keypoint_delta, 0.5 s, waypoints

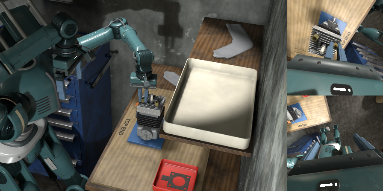R -209 713 1006, 0 100 0, -29 0 -96, 110. L 28 1016 1342, 0 100 -1, -99 1 10, 13. Base. Camera 1240, 2 60 80, 100 -3 0

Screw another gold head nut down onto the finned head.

R500500500 L499502500526500515478500485 B500500500
